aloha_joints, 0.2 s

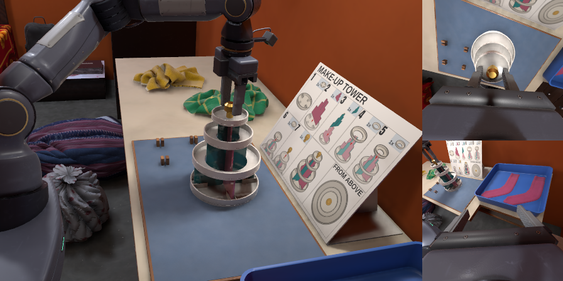R joints 49 -5 -7 115 50 71 66, 354 -364 275, 66 54 -52, 58 -81 -11, 110. L joints 36 47 71 74 -62 98 -133, 531 267 235, -1 0 -100, 30 -95 -1, 44. Torso joints 500. Camera 348 -528 600, 15 86 -49, 99 -15 5
[0.626, 0.823, 1.247, 1.294, -1.073, 1.714, -2.324, 0.40, 0.858, -0.093, -0.118, 2.015, 0.875, 1.240, 1.151, 1.00, 0.500]

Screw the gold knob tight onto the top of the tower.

[0.598, 0.790, 1.251, 1.238, -1.049, 1.766, -2.349, 0.40, 0.858, -0.094, -0.119, 2.016, 0.875, 1.240, 1.151, 1.00, 0.500]
